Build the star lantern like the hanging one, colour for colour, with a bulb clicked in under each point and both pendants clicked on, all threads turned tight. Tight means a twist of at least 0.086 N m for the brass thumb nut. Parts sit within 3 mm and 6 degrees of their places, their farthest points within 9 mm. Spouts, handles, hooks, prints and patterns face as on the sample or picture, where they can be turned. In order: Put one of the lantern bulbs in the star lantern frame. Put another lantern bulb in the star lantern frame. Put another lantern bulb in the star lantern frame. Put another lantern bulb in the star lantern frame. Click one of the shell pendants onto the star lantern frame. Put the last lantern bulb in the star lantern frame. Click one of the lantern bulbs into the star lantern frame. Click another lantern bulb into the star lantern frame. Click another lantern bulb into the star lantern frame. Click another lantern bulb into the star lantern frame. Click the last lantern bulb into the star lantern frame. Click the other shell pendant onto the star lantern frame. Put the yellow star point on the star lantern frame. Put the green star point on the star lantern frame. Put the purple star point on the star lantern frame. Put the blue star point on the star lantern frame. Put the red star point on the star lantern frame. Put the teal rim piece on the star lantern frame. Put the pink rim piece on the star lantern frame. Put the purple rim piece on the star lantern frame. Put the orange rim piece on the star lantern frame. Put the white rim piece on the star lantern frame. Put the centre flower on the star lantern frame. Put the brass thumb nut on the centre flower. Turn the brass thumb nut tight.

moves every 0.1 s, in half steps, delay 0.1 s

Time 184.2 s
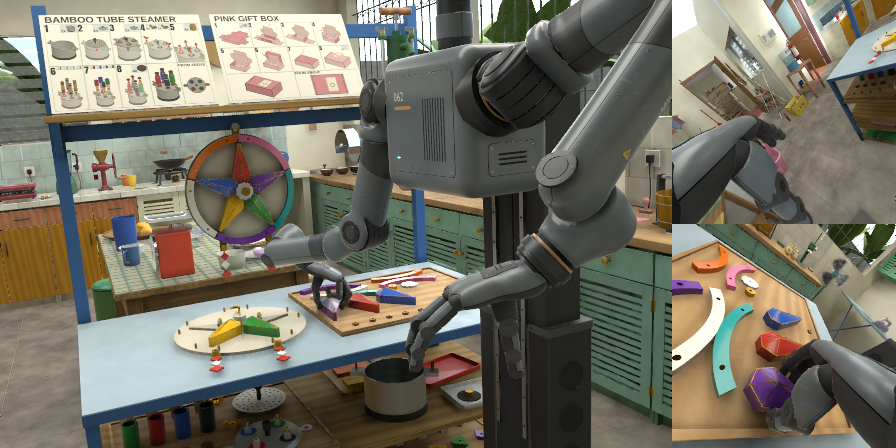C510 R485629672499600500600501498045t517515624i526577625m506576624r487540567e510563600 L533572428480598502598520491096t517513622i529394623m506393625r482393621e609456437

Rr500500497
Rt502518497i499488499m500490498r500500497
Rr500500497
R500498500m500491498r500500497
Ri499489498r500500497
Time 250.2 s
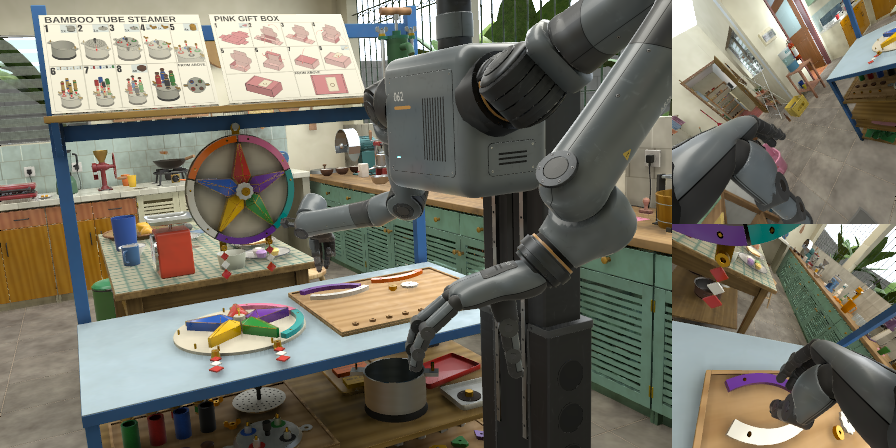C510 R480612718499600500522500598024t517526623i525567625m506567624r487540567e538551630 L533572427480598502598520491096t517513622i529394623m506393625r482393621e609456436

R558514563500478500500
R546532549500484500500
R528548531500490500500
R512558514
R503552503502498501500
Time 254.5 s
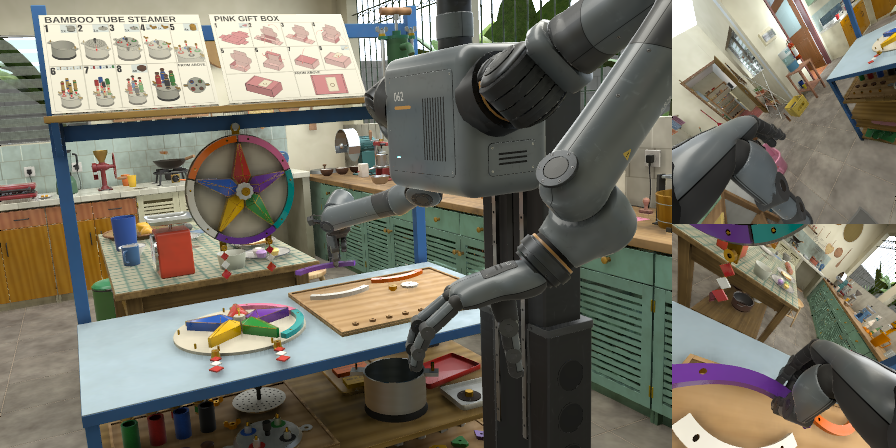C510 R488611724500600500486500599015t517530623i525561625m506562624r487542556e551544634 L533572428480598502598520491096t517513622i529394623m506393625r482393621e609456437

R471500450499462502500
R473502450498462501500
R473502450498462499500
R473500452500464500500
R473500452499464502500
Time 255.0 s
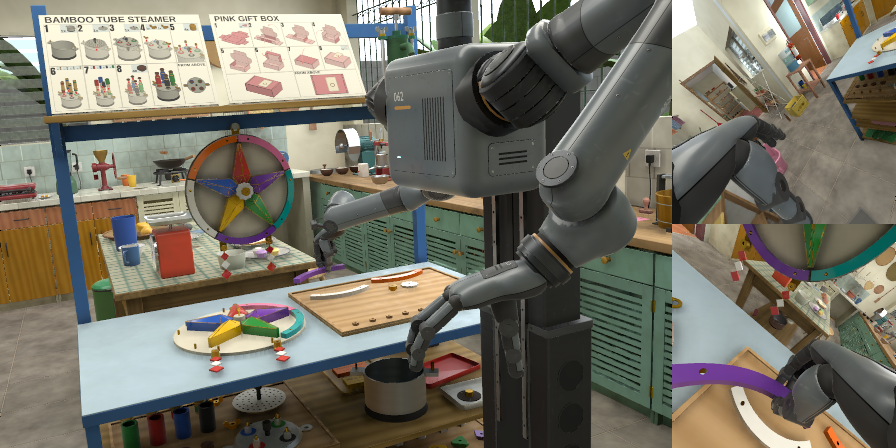C510 R481611710501600500452501588015t517530623i525561625m506562624r487542556e560541633 L533572428480598502598520491096t517513622i529394623m506393625r482393621e609456436

R473500450498462501500
R473500450498462499500
R473500450500462500500
R473500450500462500500
R473500450498462499500
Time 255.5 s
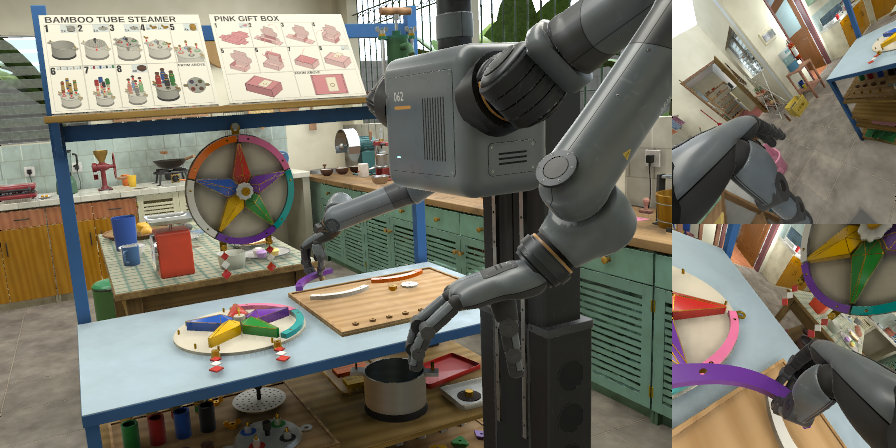C510 R473611696501600500424500565015t517530623i525561625m506562624r487542556e564535635 L533571428480598502598520491096t517513622i529394623m506393625r482393621e609456436

R473500452498462501500
R473500452498464501500
R473500450500464500500
R471500450500462500500
R471500450498462499500
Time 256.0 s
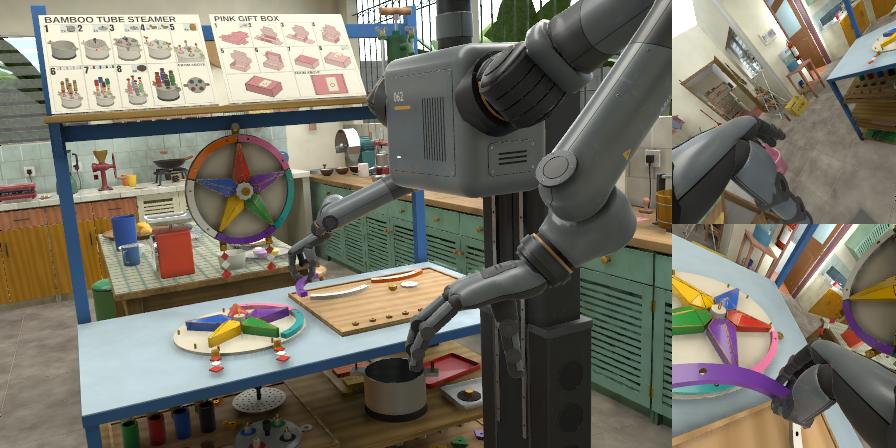C510 R466612683500600500406500535015t517530623i525561625m506562624r487542556e563526642 L533571428480598502598520491096t517513622i529394623m506393625r482393621e609456436

R473498452498462499500e468448543
R473498452498462499500e463448541
R473500450498464499500e456452537
R473500450499464502500e450450535
R473500450500462500500e450464527
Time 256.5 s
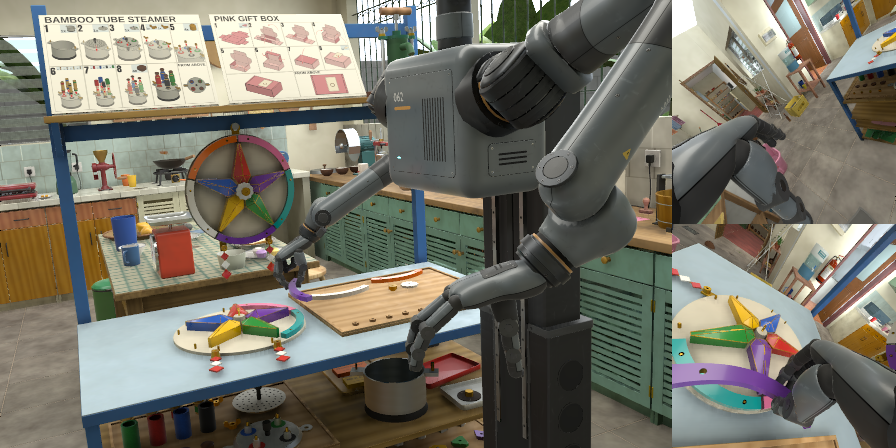C510 R458612669501600500400501500015t517530623i525561625m506562624r487542556e554514652 L533571428480598502598520491096t517513622i529394623m506393625r482393621e609456437

R473500450498462499500e460486515
R469498449498462501500
R471498450498462499500
R472498448500462500500
R473498450500462500500t504519494i499489496r500501500
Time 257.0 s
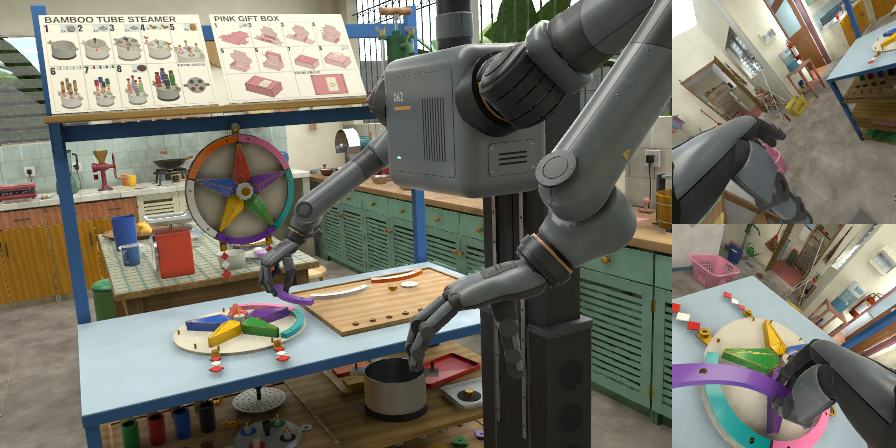C510 R451612656500600500406500465015t517530623i525561625m506562624r487542556e543510657 L533571428480598502598520491096t517513622i529394623m506393625r482393621e609456437

R473498450498462499500
R473498450498462499500
R473500450500462500500
R471500452500462500500
R471500452500462500500
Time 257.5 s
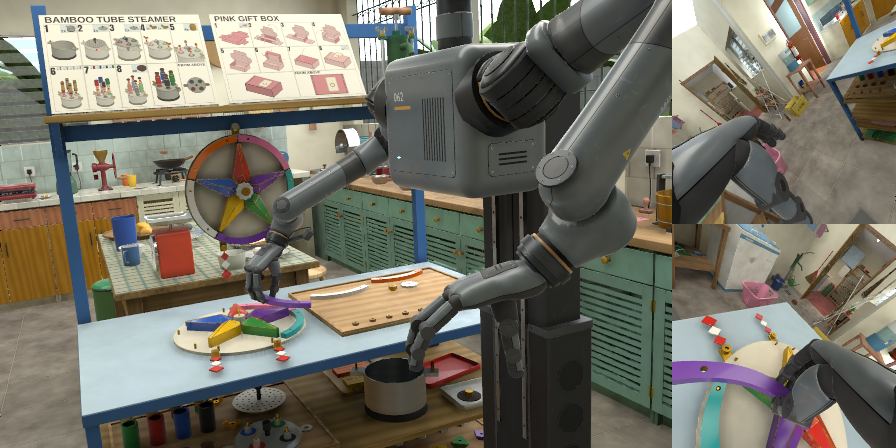C510 R443611642500600500425500434014t518530623i525561625m506561624r486543556e534516656 L533571428480598502598520491096t517513622i529394623m506393625r482393621e609456437

R473500450498464499500
R473498452500464500500
R473498450500462500500e450512491
R473500450500462500500e445512490
R473500450500462500500
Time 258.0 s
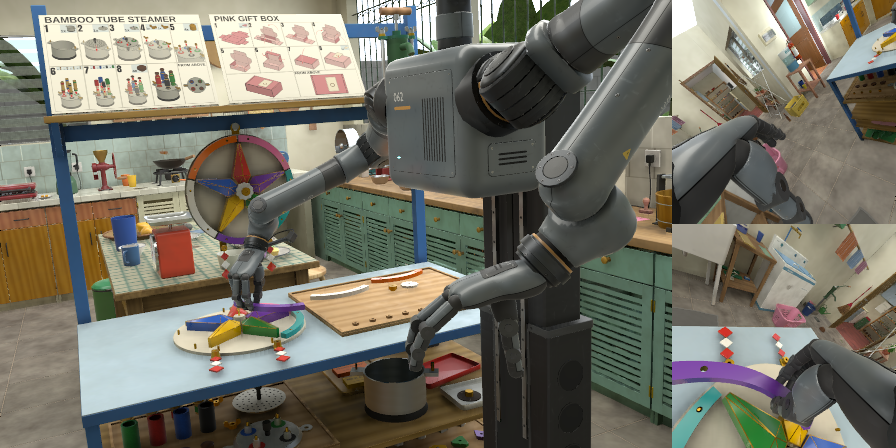C510 R436611628500600500453500412014t518530623i525561625m506561624r486543556e522521654 L533571428480598502598520491096t517513622i529394623m506393625r482393621e609456437

R473498452498464499500
R473498452498464499500
R473502452500464500500t502519494
R475514457500468500500
R480528463500472500500
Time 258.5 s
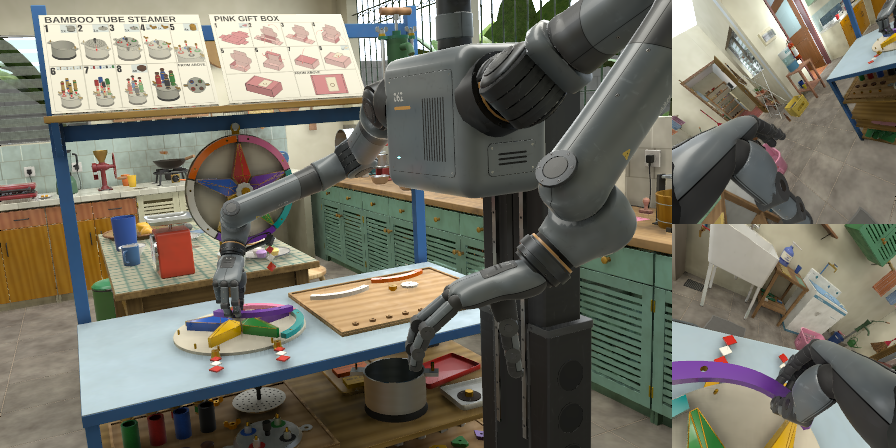C510 R428612615500600500486500401014t518530623i525561625m506561624r486543556e507526649 L533571428480598502598520491096t517513622i529394623m506393625r482393621e609456437

R488546476500482500500
R493556488500492500500
R499546496
R500528500
R502512501500500500500
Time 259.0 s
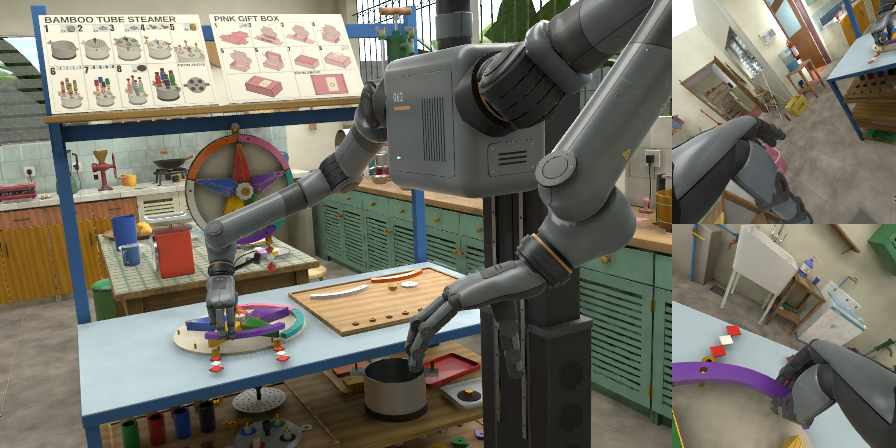C510 R425623609500600500501500400014t517530623i525561625m506561624r486543556e499534640 L532572428480598502598520491096t517513622i529394623m506393625r482393621e609456437

hold
R500500500
hold
hold
R496504501501500498500
R492510500
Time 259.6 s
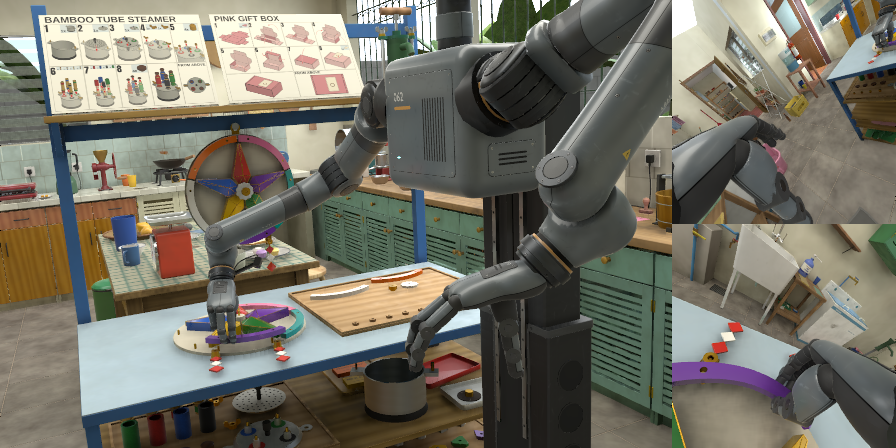C510 R425625609500600500501500400014t517530623i525561625m506561624r486543556e499535639 L533572428480598502598520491096t517513622i529394623m506393625r482393621e609456437

R494516498501500498500
R498518499
R498516501
R499514502
R500512500
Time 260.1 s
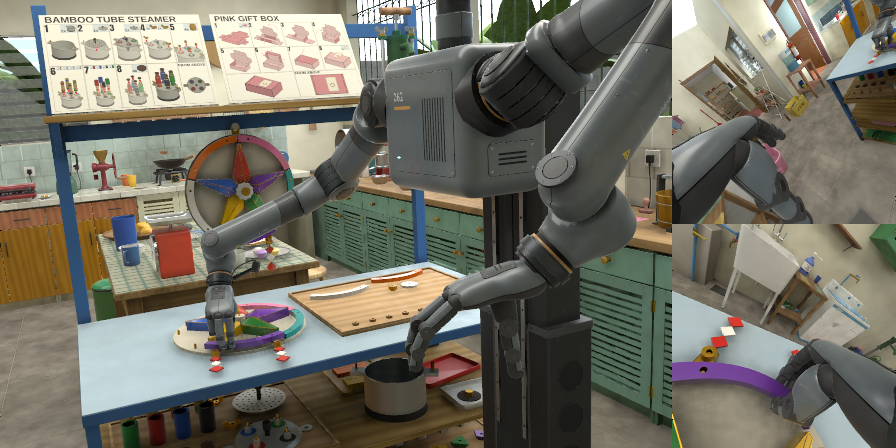C510 R424629609502600500501500400014t517530623i525561625m506561624r486543556e496537636 L533572428480598502598520491096t517513622i529394623m506393625r482393621e609456437

R500512500
hold
hold
hold
hold
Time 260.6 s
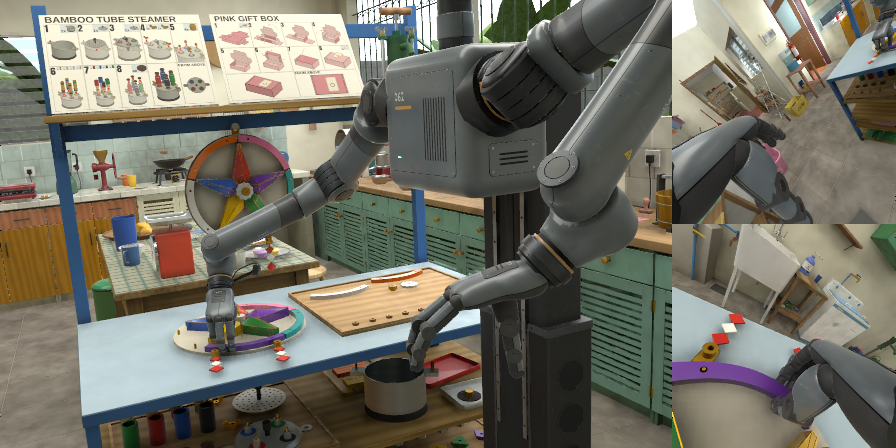C510 R424630609501600500501500400014t517530623i525561625m506561624r486543556e495538635 L533572427480598502598520491096t517513622i529394623m506393625r482393621e609456437

Rt501510498i500495499m500497499
R500504500t499500500i500499500m500499500
Rt500499500i500501500m500501500
Rt500499500i500502500m500502500
Rt500498500i500502500m500503500
Rt500497500i500503500m500503500
Rt500492500i501508499m500507500r500499504
Rt500491500r500499505
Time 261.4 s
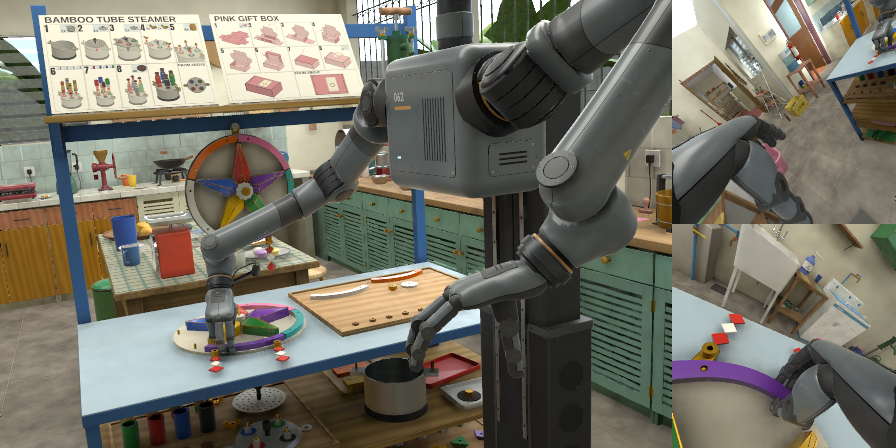C510 R424630609501600501501500400020t517528623i525564625m506565624r486543556e495538635 L533572428480598502598520491096t517513622i529394623m506393625r482393621e609456437

Rt500491500r500499505
Rt499492500i500502500r500499505
Rt499494501r500499505
R501502502r500499504
R501496502
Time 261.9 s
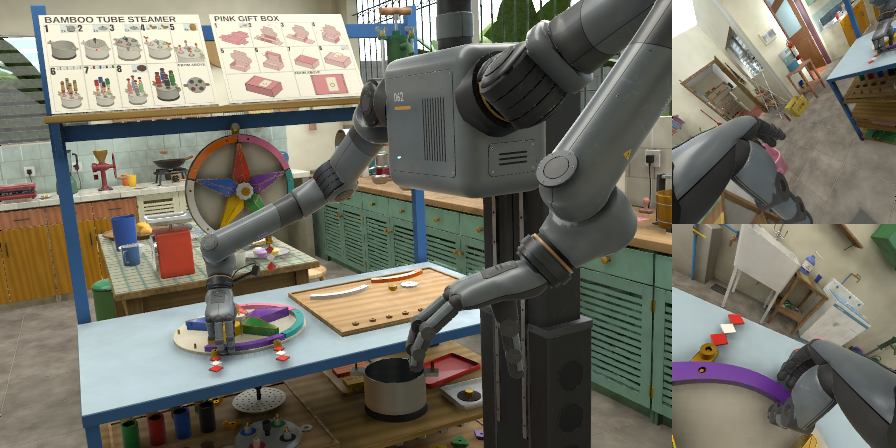C510 R424630609501600500501500400035t517519623i526571624m506570624r487541565e495538635 L533572427480598502598520491096t517513622i529394623m506393625r482393621e609456437

R501486502
R500466500t500503500r500500501
R500444500t500505500
R500436500e511464533
R502440501
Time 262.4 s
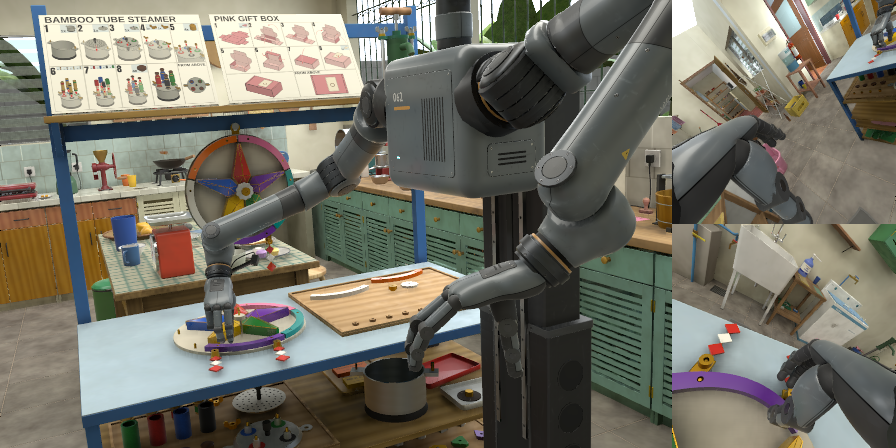C510 R424621609501600500501500400034t517520624i526571624m506570624r487541567e497535639 L532571428480598502598520491096t517513622i529394623m506393625r482393621e609456437

R500454500
R500470500
R498484499
R500494500
hold
